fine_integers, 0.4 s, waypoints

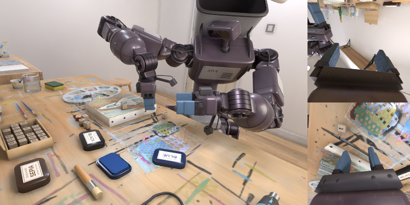R 598 -359 78, -2 14 -99, 100 -3 -3, 48. L 776 -260 163, -7 -99 -10, 99 -8 10, 94. Camera 1346 -337 382, -93 -1 -37, -3 100 6
59750,-35868,7841,-21721,-21038,-1196,4801,77607,-26012,16284,13864,11582,-11407,9400

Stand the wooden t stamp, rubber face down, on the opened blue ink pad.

58195,-33150,7898,-15859,-24560,-1323,4801,77588,-26000,16309,13858,11579,-11405,9400
